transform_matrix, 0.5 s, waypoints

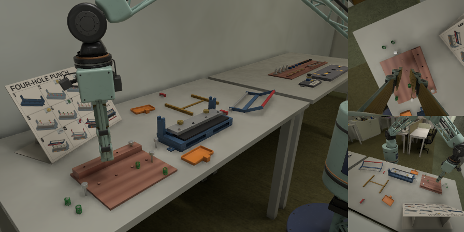R 866 -503 104, -3 0 -100, -50 -87 1, 29. Base. Camera 1211 102 486, -66 -65 -39, -70 71 0
matrix: 0.865 -0.501 -0.028 0.866 -0.501 -0.865 0.003 -0.503 -0.026 0.011 -1.000 0.104; gripper: 0.029
base: 0.000 0.000 0.000

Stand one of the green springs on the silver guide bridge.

matrix: 0.714 -0.700 -0.006 1.000 -0.700 -0.714 -0.003 -0.489 -0.003 0.006 -1.000 0.062
